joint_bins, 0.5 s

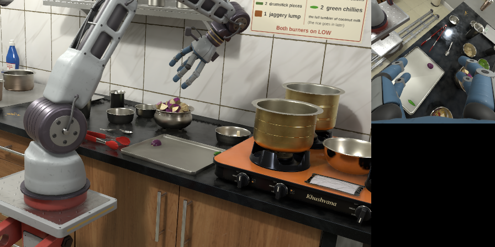R joints 21 24 86 28 100 -69, 781 -59 263, -25 60 -76, 74 63 25, 103, tips 18 -60 147, 18 59 147, -18 59 147, -18 -59 147. Torso joints 336. Camera -476 -845 509, 83 49 -27, 53 -85 6

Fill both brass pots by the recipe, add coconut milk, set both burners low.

102 120 176 187 82 172 255 128 120 128 128 136 128 128 136 128 128 120 128 128
